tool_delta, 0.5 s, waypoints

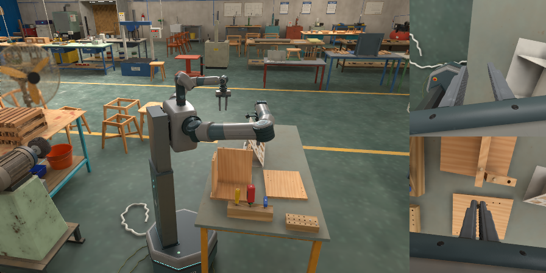R 346 867 1676, 0 100 0, 15 0 99, 6. L 149 874 2347, 0 100 0, 99 0 11, 42. Base. Camera 1220, -1 44 90, 100 1 0

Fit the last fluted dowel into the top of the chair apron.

R554567497500501500494 L501499500 B500500500
